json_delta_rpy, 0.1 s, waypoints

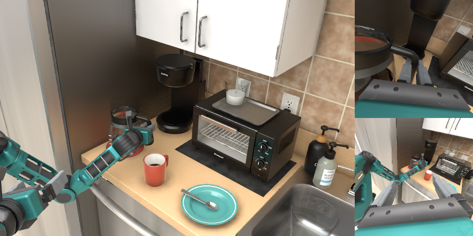R 327 -106 319, 17 95 -25, 94 -8 33, 94. L 560 453 123, 41 89 -20, 91 -40 10, 18. Camera 583 -716 838, 6 86 -50, 100 -6 3

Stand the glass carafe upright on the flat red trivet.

{"right": {"position": {"x": -0.6, "y": -0.1, "z": 0.4}}, "left": {"position": {"x": -0.4, "y": -0.2, "z": 0.8}, "rotation": {"roll": 0.3, "pitch": 0.7, "yaw": 0.0}, "grip": 0.00}}
